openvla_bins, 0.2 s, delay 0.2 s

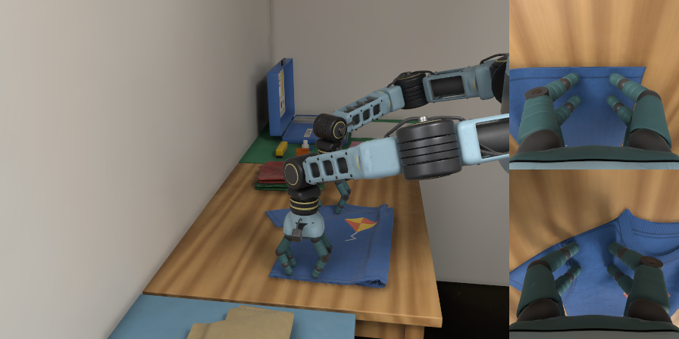R 200 99 1565, 2 95 33, 96 7 -27, 39, tips 19 -28 131, 19 28 131, -19 28 131, -19 -28 131. L 107 211 1247, 2 94 33, -96 -7 26, 40, tips 19 28 131, 19 -28 131, -19 -28 131, -19 28 131. Base. Camera 624, -3 -95 -33

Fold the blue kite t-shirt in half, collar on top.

129 128 128 128 128 128 0 128 143 122 128 107 118 128 107 118 128 149 118 129 128 127 128 128 128 0 128 113 123 128 149 119 128 149 118 128 107 118 128 128 128
